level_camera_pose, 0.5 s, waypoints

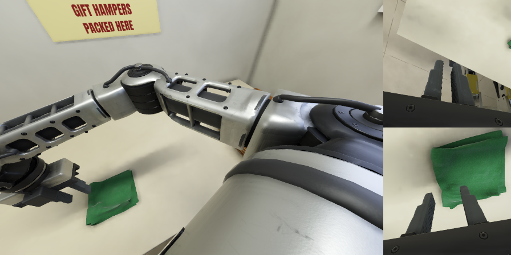R -320 385 117, 10 99 4, 88 -11 46, 38. L -427 268 -84, 0 100 -1, 75 0 66, 14. Base. Head -43 46. Camera 471, 0 72 70, 100 0 0
R420596279510599504588489546038 L393567229500600499575500566014 B500500500 E500500

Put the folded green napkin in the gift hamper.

R421604280510599504588489546043
